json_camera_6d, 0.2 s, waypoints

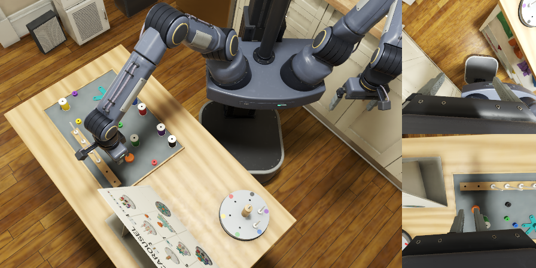R -274 76 1104, -4 45 89, -70 -65 29, 22. L 471 -87 1068, -5 45 89, -100 -1 -5, 110. Base. Camera 1185, 5 -45 -89
{"right": {"position": [-0.274, 0.076, 1.104], "rotation": [-0.708, 0.616, -0.345, -0.705, -0.646, 0.294], "gripper": 0.022}, "left": {"position": [0.471, -0.087, 1.068], "rotation": [0.009, 0.891, -0.453, -0.999, -0.013, -0.045], "gripper": 0.110}, "base": [0.000, 0.000, 0.000]}

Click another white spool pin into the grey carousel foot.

{"right": {"position": [-0.356, 0.053, 1.135], "rotation": [-0.708, 0.616, -0.346, -0.705, -0.648, 0.290], "gripper": 0.022}, "left": {"position": [0.471, -0.087, 1.068], "rotation": [0.010, 0.893, -0.451, -0.999, -0.012, -0.045], "gripper": 0.110}, "base": [0.000, 0.000, 0.001]}
